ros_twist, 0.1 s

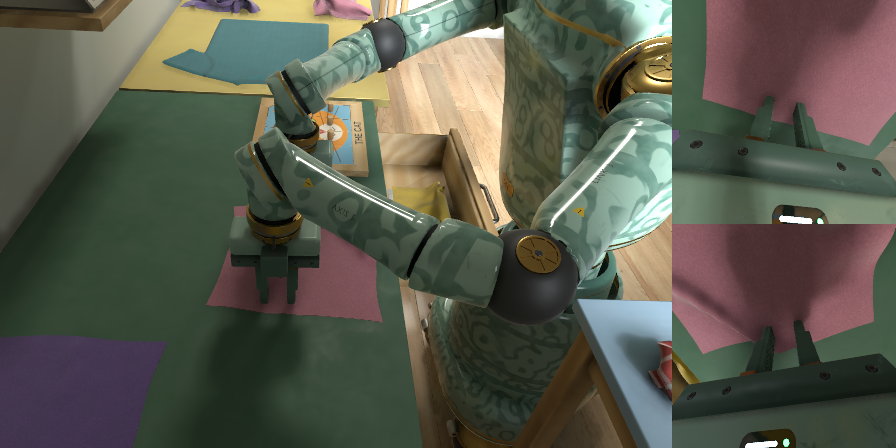R 569 92 773, 0 1 -100, 100 -5 0, 26. L 597 284 773, 0 1 -100, -100 4 0, 26. Base. Camera 577 760 1307, -9 -76 -65, -100 7 5

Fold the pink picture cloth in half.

right_twist: {linear: {x: -0.004, y: -0.010, z: 0.000}, angular: {x: 0.00, y: 0.00, z: 0.00}}
right_gripper: {position: 0.026}
left_twist: {linear: {x: -0.005, y: 0.013, z: -0.010}, angular: {x: 0.00, y: 0.00, z: 0.00}}
left_gripper: {position: 0.026}
cmd_vel: {linear: {x: 0.000, y: 0.000}, angular: {z: 0.00}}
